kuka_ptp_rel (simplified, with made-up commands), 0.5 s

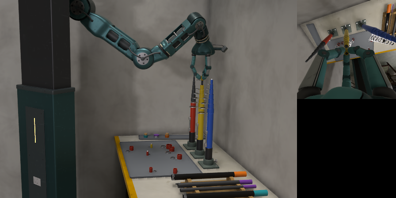R joints 60 47 86 36 -107 138, 397 -421 365, 0 0 -100, -100 -3 0, 9, tips 0 -13 152, 11 7 152, -11 6 152. Torso joints 734. Base. Camera -1062 -1232 548, 79 59 -17, 61 -80 1

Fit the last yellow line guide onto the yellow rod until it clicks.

PTP_REL {A1 -0.01, A2 -1.60, A3 -0.81, A4 -0.41, A5 1.95, A6 -1.47}
GRIP(9.1)
SET_thumb({thumb_x 0.0, thumb_y -3.7, thumb_z 1.2})
SET_index({index_x 3.4, index_y 3.3, index_z 1.2})
SET_middle({middle_x -3.6, middle_y 2.4, middle_z 1.2})
